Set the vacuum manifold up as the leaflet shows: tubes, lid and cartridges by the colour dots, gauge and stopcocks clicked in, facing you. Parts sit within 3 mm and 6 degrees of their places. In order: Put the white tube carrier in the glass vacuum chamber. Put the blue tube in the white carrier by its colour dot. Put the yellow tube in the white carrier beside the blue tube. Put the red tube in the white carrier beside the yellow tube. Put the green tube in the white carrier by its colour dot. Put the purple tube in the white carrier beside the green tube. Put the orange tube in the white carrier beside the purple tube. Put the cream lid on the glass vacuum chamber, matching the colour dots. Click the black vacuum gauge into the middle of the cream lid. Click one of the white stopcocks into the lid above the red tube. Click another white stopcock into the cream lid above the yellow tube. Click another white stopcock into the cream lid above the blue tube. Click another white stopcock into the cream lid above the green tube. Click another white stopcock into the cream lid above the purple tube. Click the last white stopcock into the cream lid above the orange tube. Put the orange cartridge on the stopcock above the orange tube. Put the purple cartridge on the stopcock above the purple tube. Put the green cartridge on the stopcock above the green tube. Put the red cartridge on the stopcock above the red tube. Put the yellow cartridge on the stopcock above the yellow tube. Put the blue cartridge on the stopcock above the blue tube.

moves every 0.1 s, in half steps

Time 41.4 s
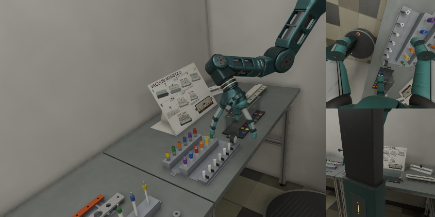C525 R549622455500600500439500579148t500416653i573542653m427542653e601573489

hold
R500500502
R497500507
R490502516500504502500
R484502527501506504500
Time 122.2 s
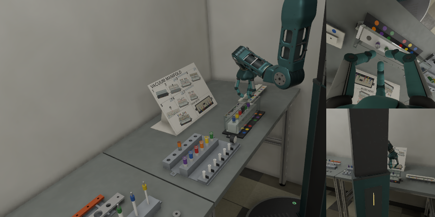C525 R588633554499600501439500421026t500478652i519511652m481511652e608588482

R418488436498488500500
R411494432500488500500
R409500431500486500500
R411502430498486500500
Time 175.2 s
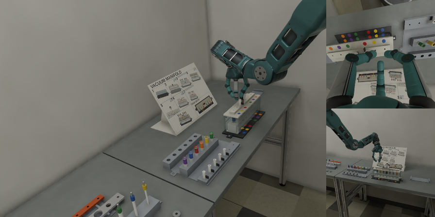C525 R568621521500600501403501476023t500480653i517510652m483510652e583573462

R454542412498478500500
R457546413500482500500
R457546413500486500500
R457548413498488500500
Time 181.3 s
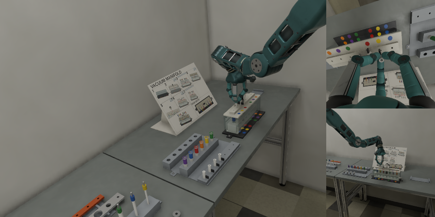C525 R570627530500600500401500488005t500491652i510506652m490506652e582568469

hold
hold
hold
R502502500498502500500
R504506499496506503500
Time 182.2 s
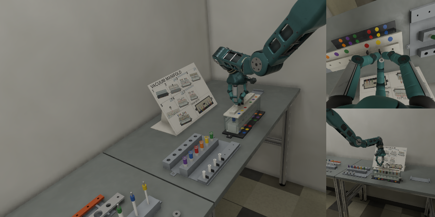C525 R571630530497600498400497491005t500491652i510506652m490506651e582567470

R500510500
R500512500
R500512500
R500512500
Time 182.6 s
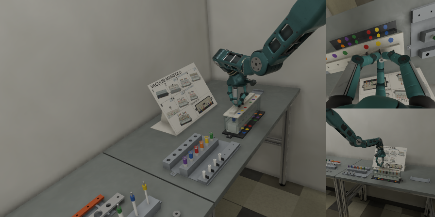C525 R571632530497600498400497491005t500490652i510506652m490506651e582567470

R500512500
R500516500
R500520500
R500522500m515492491
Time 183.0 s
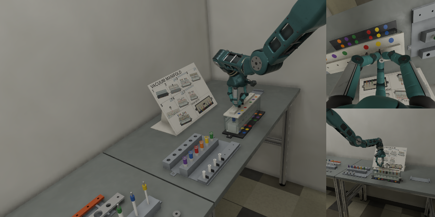C525 R571633530497600499400497491005t500491652i510506651m490506651e582567471

R500524500
R500526500t500512493m514492492
R498502502
hold
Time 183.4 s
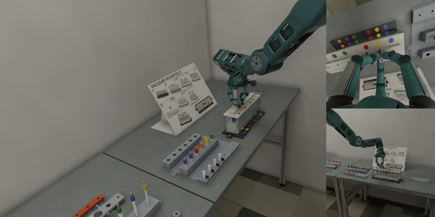C525 R571632530497600498400497491006t500491652i511506651m490506651e582567471

hold
hold
hold
hold
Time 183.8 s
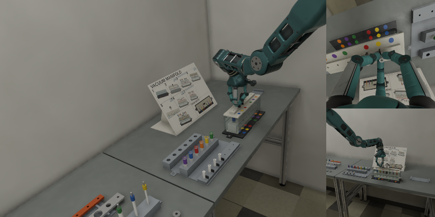C525 R571632530497600498400497491005t500491652i511506652m490506651e582567471

R500502500t500508496i489494494m510494495
R500498500t500502499i497498499m502499499
R500500500t500499500i501500500m499500500
R500504500t500499500i501501500
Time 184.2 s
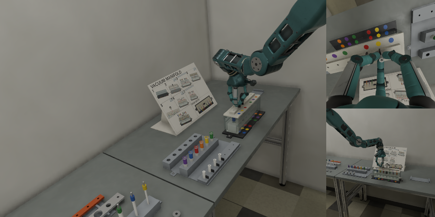C525 R571632530497600498400497491008t500489652i512507652m489506652e582567470

Rt500498499i502501499m499501499
Rt500498500i502501500m498501500
Rt500493500i505503500m495503500
Rt500493501m494504501
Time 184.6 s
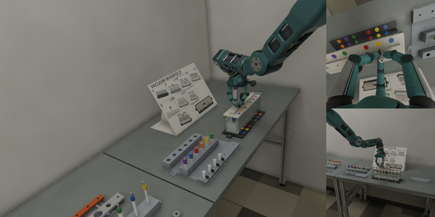C525 R571633530497600498400497491016t500484652i515509652m486508651e582567470

Ri503501501m496502501
R500500498
hold
hold
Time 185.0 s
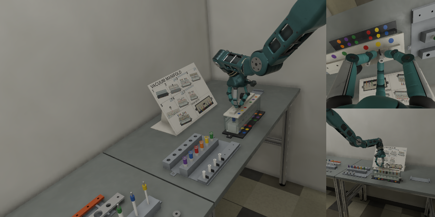C525 R571633530497600498400497491023t500481653i517510653m483510652e582567470

R500490500
R500478500
R500460500
R497448494
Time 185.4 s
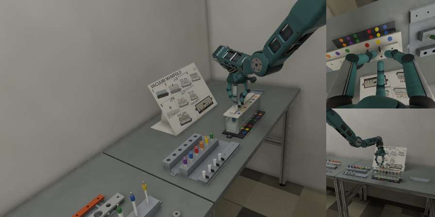C525 R571628530497600498400497491022t500481653i517510653m483510652e583568469

R486456476500492500500
R475478453500480498500
R463500431500472498500
R455516416500470500500
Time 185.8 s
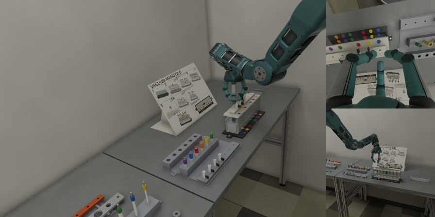C525 R566623521498600498402498479022t500481653i517510653m483510652e582573461

R454526410500472500500
R454532410500474498500
R454536412500478498500
R455538414500480500500
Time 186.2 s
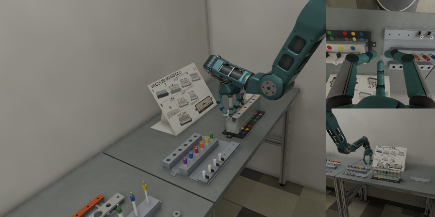C525 R555630500500600499409499459022t500481653i517510653m483510652e582580446

R455540414500482500500
R455542414500484500500
R455542414500488500500
R455542414500490500500
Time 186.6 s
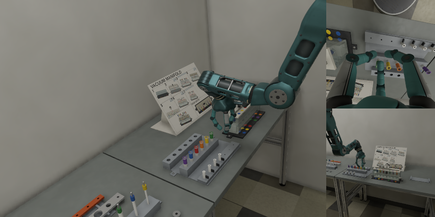C525 R544639482501600500414500449022t500481653i517510653m483510652e583584436

R457544415500492500500
R460546419
R468548436498504502500
R477550457498514502500
